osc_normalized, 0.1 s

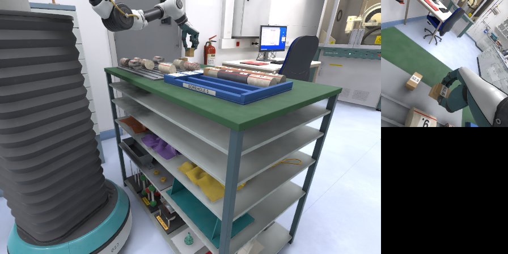R 646 -346 992, 0 0 -100, 90 -44 0, 24, tips 15 29 124, 23 68 125, 7 68 125, -9 40 59, -21 40 54. Base. Camera -421 -917 1060, 81 42 -41, 47 -88 1

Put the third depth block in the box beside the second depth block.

[-0.097, -0.097, 0.011, 0.007, -0.001, 0.199, 0.81, 0.000, 0.000, 0.000, 0.000, 0.000, 0.000, 0.000, 0.000, 0.000, 0.000, 0.000, 0.000, 0.000, 0.000, 0.000, 0.000, 0.000, 0.000]
